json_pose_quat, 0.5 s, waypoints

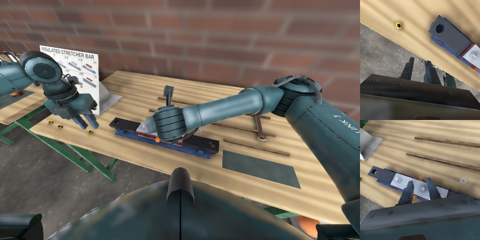R 423 59 124, 69 18 -70, 26 -97 0, 34. L 400 330 127, 1 0 -100, 5 -100 0, 30. Base. Head 0 46. Camera 110 0 454, 70 0 -72, 0 -100 0
{"right": {"position": [0.423, 0.059, 0.124], "rotation": [0.051, -0.914, -0.118, -0.384], "gripper": 0.034}, "left": {"position": [0.400, 0.330, 0.127], "rotation": [0.000, 1.000, 0.027, 0.003], "gripper": 0.030}, "base": [0.000, 0.000, 0.000], "head": [0.002, 0.801]}

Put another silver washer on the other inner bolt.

{"right": {"position": [0.424, 0.060, 0.125], "rotation": [0.050, -0.914, -0.119, -0.384]}, "base": [0.017, 0.004, -0.004]}
